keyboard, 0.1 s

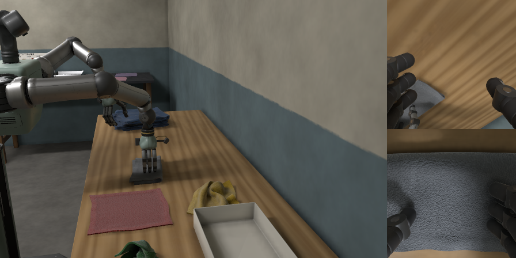R -208 645 1549, 0 100 -2, 20 -2 -98, 79, tips 0 -49 145, 23 48 147, 0 48 147, -23 48 147. L -389 494 1814, 33 94 7, 57 -26 78, 79, tips 0 49 145, 23 -48 147, 0 -48 147, -23 -47 147. Base. Camera 674, 0 29 96, 100 0 0

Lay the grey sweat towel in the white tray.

R> f2
